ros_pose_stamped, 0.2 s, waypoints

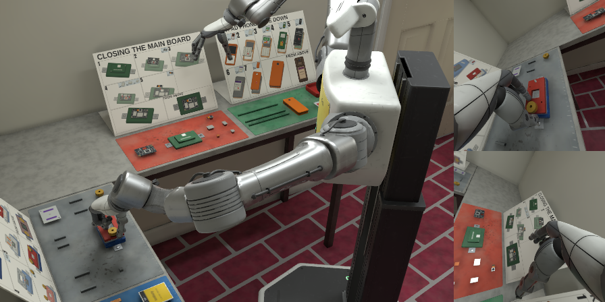R 483 -474 241, 0 0 -100, 100 0 0, 104, tips 9 -10 133, 25 112 135, 7 113 135, -11 113 131. L 680 233 48, 0 0 -100, -88 48 0, 21, tips 14 -25 134, 16 -77 135, 7 -47 79, -11 -43 70. Base. Camera 278 1295 1096, 7 -81 -58, -100 -9 1
right_pose: {position: {x: 0.4827, y: -0.4744, z: 0.2408}, orientation: {x: -0.707, y: -0.707, z: 0.000, w: 0.001}}
right_gripper: {position: 0.1037}
right_thumb: {thumb_x: 0.0088, thumb_y: -0.0100, thumb_z: 0.1331}
right_index: {index_x: 0.0249, index_y: 0.1123, index_z: 0.1349}
right_middle: {middle_x: 0.0065, middle_y: 0.1127, middle_z: 0.1353}
right_ring: {ring_x: -0.0114, ring_y: 0.1131, ring_z: 0.1313}
left_pose: {position: {x: 0.6805, y: 0.2329, z: 0.0484}, orientation: {x: 0.510, y: -0.860, z: 0.000, w: 0.000}}
left_gripper: {position: 0.0210}
left_thumb: {thumb_x: 0.0143, thumb_y: -0.0247, thumb_z: 0.1341}
left_index: {index_x: 0.0164, index_y: -0.0773, index_z: 0.1354}
left_middle: {middle_x: 0.0065, middle_y: -0.0466, middle_z: 0.0789}
left_ring: {ring_x: -0.0109, ring_y: -0.0433, ring_z: 0.0702}
base: {forward: 0.0000, left: 0.0000, turn_left: 0.000}

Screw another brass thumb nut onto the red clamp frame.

right_pose: {position: {x: 0.4826, y: -0.4742, z: 0.2409}, orientation: {x: -0.707, y: -0.707, z: 0.000, w: 0.001}}
right_thumb: {thumb_x: 0.0088, thumb_y: -0.0099, thumb_z: 0.1331}
left_pose: {position: {x: 0.6821, y: 0.2302, z: 0.0689}, orientation: {x: 0.515, y: -0.857, z: 0.000, w: 0.001}}
left_gripper: {position: 0.0203}
left_thumb: {thumb_x: 0.0142, thumb_y: -0.0250, thumb_z: 0.1341}
left_index: {index_x: 0.0162, index_y: -0.0763, index_z: 0.1353}
left_middle: {middle_x: 0.0066, middle_y: -0.0465, middle_z: 0.0806}
left_ring: {ring_x: -0.0109, ring_y: -0.0433, ring_z: 0.0715}
